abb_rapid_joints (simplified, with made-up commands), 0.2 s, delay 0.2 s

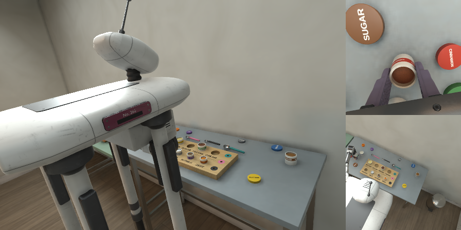R joints -91 89 90 75 -90 -89 17, 603 495 40, 1 -1 -100, 0 100 -1, 39. Torso joints 669. Base. Camera -254 -603 649, 66 68 -31, 67 -72 -16
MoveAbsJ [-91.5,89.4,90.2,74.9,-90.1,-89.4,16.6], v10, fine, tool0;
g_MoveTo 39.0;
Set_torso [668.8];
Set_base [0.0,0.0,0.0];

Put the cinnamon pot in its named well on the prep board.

MoveAbsJ [-98.5,91.7,87.4,91.9,-92.3,-92.1,6.5], v400, fine, tool0;
g_MoveTo 28.2;
Set_torso [670.1];
